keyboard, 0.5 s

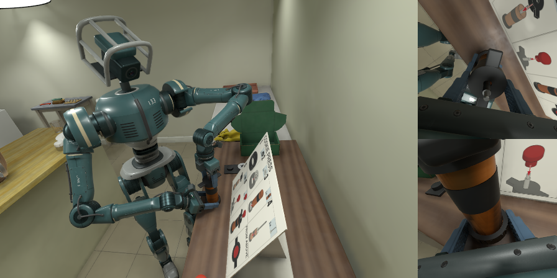R -72 683 630, 82 44 37, 41 0 -91, 67. L -69 567 631, -1 100 0, 59 1 -81, 63. Base. Camera 698, -6 50 86, 99 13 0

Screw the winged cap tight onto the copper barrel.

R> x11 L> f1 e10 x7
